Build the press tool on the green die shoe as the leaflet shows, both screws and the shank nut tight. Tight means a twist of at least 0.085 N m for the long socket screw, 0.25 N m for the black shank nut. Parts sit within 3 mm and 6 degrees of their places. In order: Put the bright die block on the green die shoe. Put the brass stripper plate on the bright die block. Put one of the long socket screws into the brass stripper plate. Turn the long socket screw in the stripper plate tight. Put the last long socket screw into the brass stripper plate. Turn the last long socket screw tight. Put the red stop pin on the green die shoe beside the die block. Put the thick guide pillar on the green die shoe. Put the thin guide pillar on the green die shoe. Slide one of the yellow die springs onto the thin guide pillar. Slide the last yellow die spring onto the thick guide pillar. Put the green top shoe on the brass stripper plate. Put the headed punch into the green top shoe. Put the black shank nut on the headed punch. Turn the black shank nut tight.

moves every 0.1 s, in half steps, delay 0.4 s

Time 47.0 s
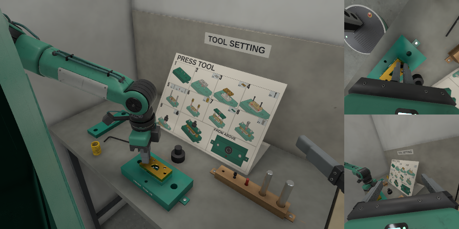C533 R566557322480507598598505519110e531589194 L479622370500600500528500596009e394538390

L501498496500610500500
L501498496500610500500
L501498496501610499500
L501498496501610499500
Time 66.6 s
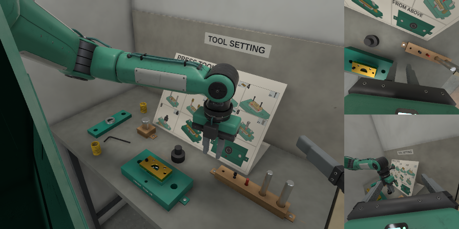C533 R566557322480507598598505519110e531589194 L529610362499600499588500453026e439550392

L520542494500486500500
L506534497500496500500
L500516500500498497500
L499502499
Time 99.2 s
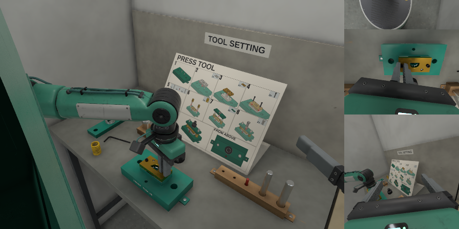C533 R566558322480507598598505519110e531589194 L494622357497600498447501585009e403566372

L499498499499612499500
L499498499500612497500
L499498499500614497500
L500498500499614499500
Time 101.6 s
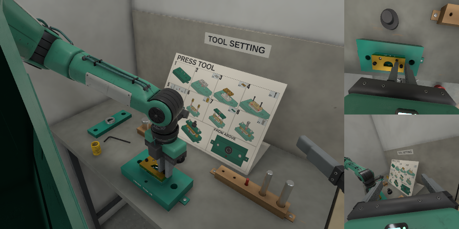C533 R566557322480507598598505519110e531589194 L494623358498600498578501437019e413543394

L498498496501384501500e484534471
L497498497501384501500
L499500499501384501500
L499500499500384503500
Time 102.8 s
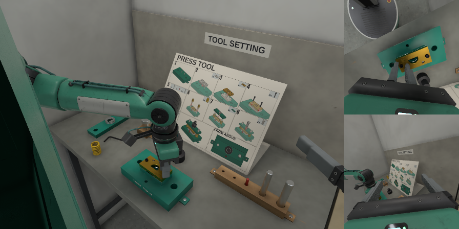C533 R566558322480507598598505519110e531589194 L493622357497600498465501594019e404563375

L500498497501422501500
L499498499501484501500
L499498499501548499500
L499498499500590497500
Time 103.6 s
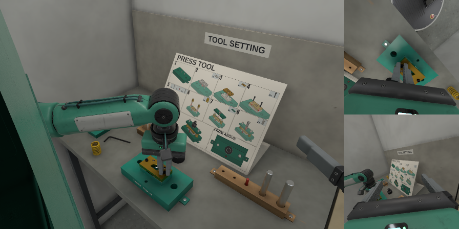C533 R566557322480507598598505519110e531589194 L494623357498600498402498520009e402575358

L499498499499616499500
L499498499500614497500
L499498499500614497500
L499498499499616499500
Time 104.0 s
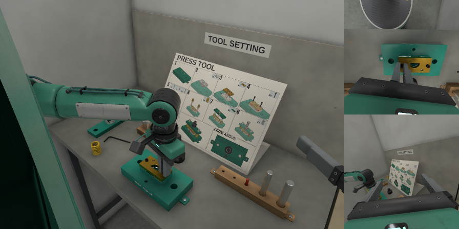C533 R566558322480507598598505519110e531589194 L494623357498600498446501584009e403565372

L499498499499616499500
L499498499499612499500
L499498499499614499500
L500498500500614497500
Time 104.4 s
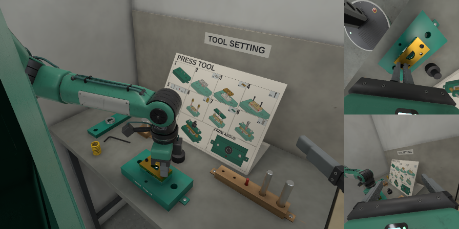C533 R566557322480507598598505519110e531589194 L494623357498600498528502596009e406557382

L500498500500614497500
L500498500499614499500
L501498499499614499500
L501498499498614496500
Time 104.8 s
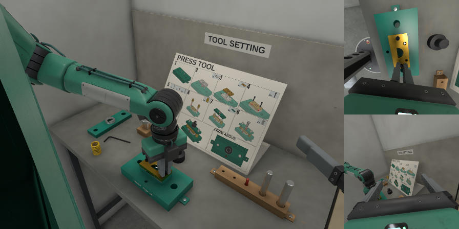C533 R566557322480507598598505519110e531589194 L493623357497600498586503551009e409550388

L500498497498612496500
L500498497499600499500
L500496497499584499500
L500496497499550499500
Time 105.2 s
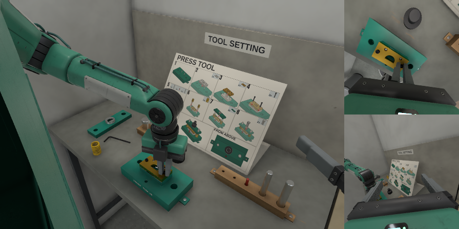C533 R566557322480507598598505519110e531589194 L493623357497600498592502460008e412544393

hold
hold
hold
hold
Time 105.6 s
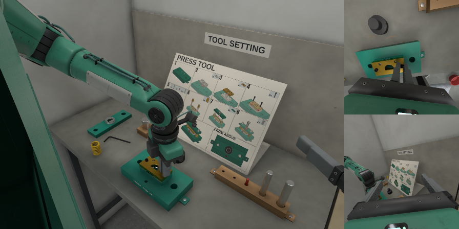C533 R566557322480507598598505519110e531589194 L493623358497600498542499409009e414540396

hold
L500496494
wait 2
L500496494500528500500
L500496494499558499500
L501496496499570499500
L500496494499566499500
L500496494499542499500
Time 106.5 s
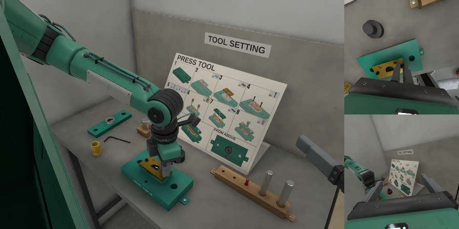C533 R566558322480507598598505519110e531589194 L493623358497600498535499406009e415540396

L500496494499516499500
hold
hold
L500496494500500500512
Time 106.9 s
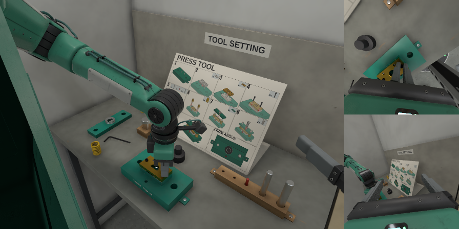C533 R566557322480507598598505519110e531589194 L494623358497600498490498401008e416538397

hold
hold
hold
L500488500
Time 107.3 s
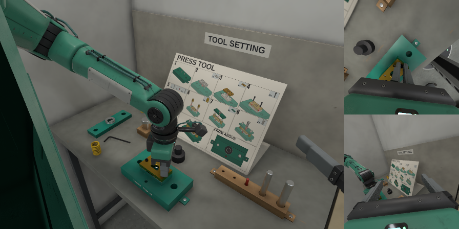C533 R566557322480507598598505519110e531589194 L493623358498600498483498401008e416537398

L501466499
L520450497498494496500
L551446493500486489500
L580452488500480483503
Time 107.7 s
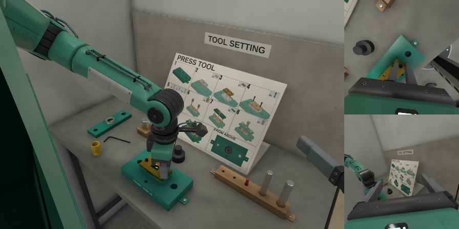C533 R566557322480507598598505519110e531589194 L494622357498600498483498401020e416537398

L597466488500476483500
L604480489499472480500
L606488490501472479500
L602492492504474479500
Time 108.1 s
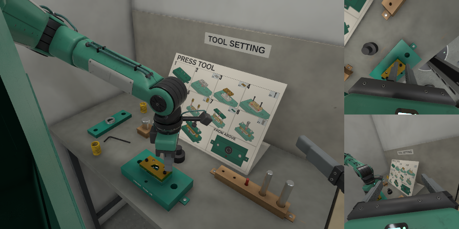C533 R565557322480507598598505519110e531589194 L499614357502600498488498401020e418536399

L599496492505474480500
L593502492504476482500
L588506492504478482503
L578514494505480483500
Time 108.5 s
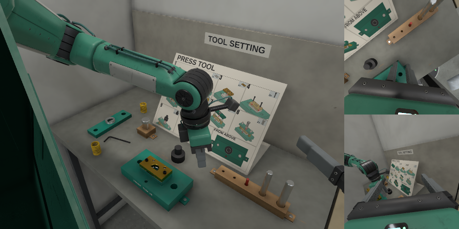C533 R566558322480507598598505519110e531589194 L521609355516599499507498400023e430542397

L566526494505482486500e542540465
L547534497504486490500
L523540497
L507534498503498497500
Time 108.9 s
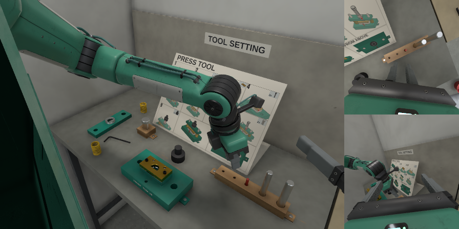C533 R566557322480507598598505519110e531589194 L542610354529596507525499403026e443550392

hold
hold
hold
L499500499
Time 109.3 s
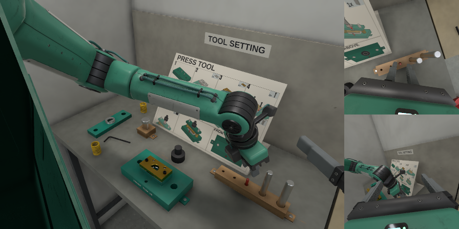C533 R566558322480507598598505519110e531590194 L552615354534593512535499406026e450556386

L499502499
L499520501
L500538506499498501496
L499544504
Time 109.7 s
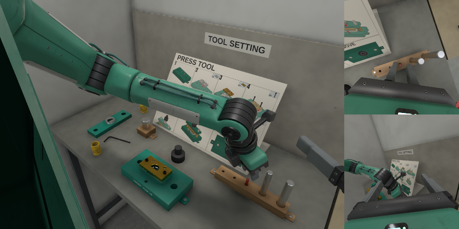C533 R566557322480507598598505519110e531590194 L553619354535593513535500406026e450557385

L500536500
L500520497
hold
hold
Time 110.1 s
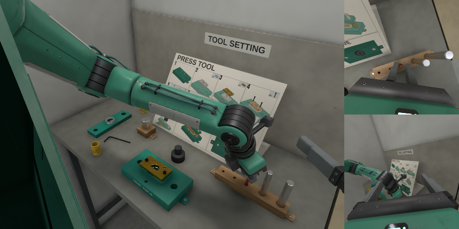C533 R566557322480507598598505519110e531590194 L553625354534593513536500407022e450558384

L497498500501500499478
hold
hold
hold
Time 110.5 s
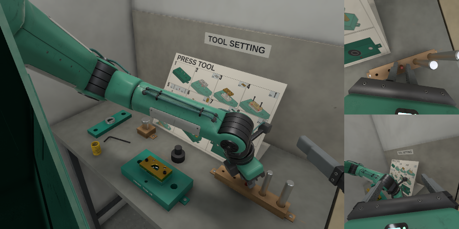C533 R566557322480507598598505519110e531590194 L553629354534593513535500407022e450560383

L499498499
hold
hold
hold
